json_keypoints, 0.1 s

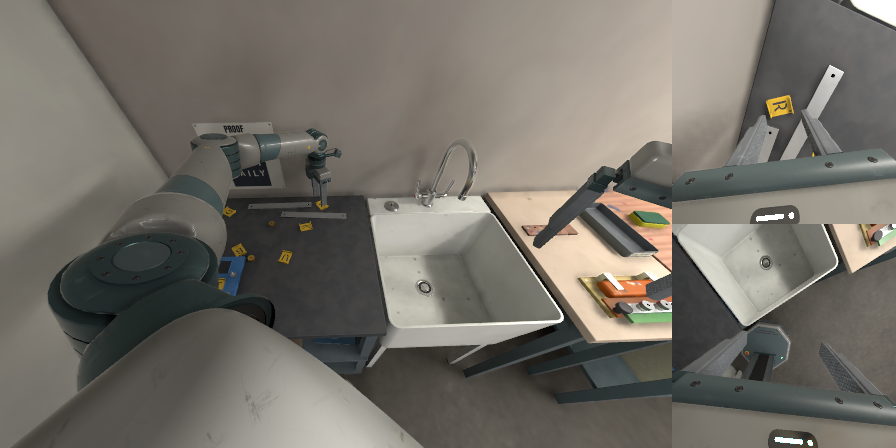R 505 -138 415, 0 0 -100, 0 -100 0, 128. L 640 565 57, -1 -1 -100, -36 -93 1, 61. Base. Head 39 48. Camera 118 51 706, 52 42 -75, 63 -78 0
{"right": {"points": [505.1, -138.4, 535.5, 504.9, -64.4, 415.4, 504.8, -212.4, 415.5]}, "left": {"points": [640.6, 565.4, 177.5, 625.1, 527.0, 57.8, 654.5, 602.4, 57.2]}, "base": [0.0, 0.0, 0.000], "head": [0.680, 0.840]}

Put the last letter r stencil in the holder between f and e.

{"right": {"points": [504.7, -138.2, 535.7, 504.5, -64.2, 415.7, 504.4, -212.2, 415.7]}, "left": {"points": [647.5, 565.9, 156.8, 636.1, 526.9, 36.9, 658.8, 604.5, 36.7]}, "base": [0.1, 0.0, 0.000]}
